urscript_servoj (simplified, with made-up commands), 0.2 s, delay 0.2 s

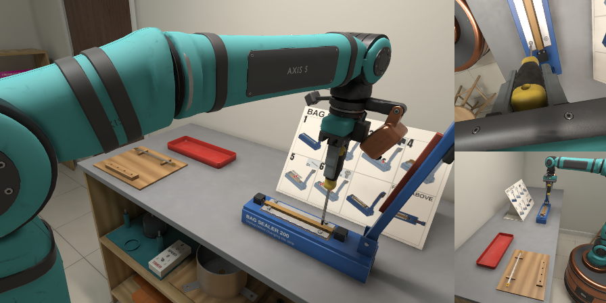R joints 34 -3 93 1 91 77, 530 -310 239, 0 1 -100, 93 -36 -1, 31. Base. Camera -42 -281 518, 85 32 -42, 36 -93 2
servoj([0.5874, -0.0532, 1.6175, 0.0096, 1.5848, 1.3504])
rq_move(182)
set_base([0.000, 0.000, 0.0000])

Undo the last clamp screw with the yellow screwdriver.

servoj([0.5871, -0.0564, 1.6567, 0.0096, 1.5482, 1.3499])
rq_move(254)
